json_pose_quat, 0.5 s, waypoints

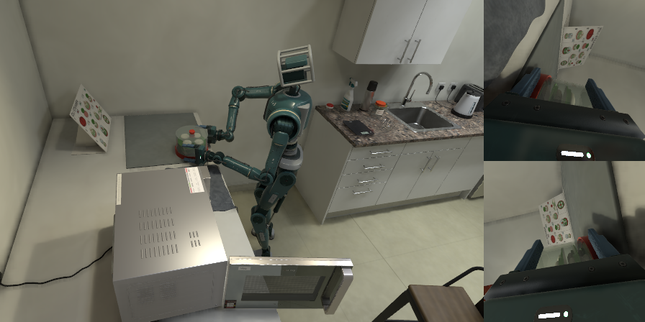R 570 -8 975, 99 -4 -10, -10 -3 -99, 88. L 586 225 973, 99 -11 -10, 10 -2 99, 88. Base. Camera 147 1694 2056, 5 -81 -59, -98 -15 11
{"right": {"position": [0.570, -0.008, 0.975], "rotation": [0.456, -0.523, 0.526, -0.492], "gripper": 0.088}, "left": {"position": [0.586, 0.225, 0.973], "rotation": [0.496, 0.555, 0.492, 0.452], "gripper": 0.088}, "base": [0.000, 0.000, 0.000]}

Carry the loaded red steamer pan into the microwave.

{"right": {"position": [0.575, -0.003, 0.973], "rotation": [0.456, -0.524, 0.526, -0.491]}, "left": {"position": [0.589, 0.219, 0.973], "rotation": [0.496, 0.555, 0.492, 0.451]}, "base": [0.000, 0.000, -0.001]}
